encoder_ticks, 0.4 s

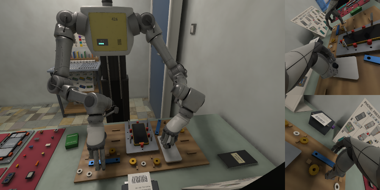R joints 30 13 -51 83 -1 -70 61, 656 -39 46, 3 0 -100, 100 0 3, 82, tips 10 1 134, 26 100 136, 7 99 136, -11 43 71. L joints 21 32 -19 90 62 -68 -41, 625 264 52, 1 -2 -100, -50 87 -3, 29, tips 15 -28 134, 25 -73 135, 7 -73 135, -11 -44 72. Torso joints 841. Base. Camera 1088 63 544, -88 14 -45, 15 99 1
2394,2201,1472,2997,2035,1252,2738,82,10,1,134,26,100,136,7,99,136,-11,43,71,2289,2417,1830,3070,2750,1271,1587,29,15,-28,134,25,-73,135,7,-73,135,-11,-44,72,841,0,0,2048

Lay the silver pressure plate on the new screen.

2393,2201,1472,2997,2035,1252,2738,53,13,17,134,26,84,136,7,82,136,-11,43,71,2289,2412,1826,3054,2750,1282,1575,29,15,-28,134,25,-73,135,7,-73,135,-11,-44,71,841,0,0,2048
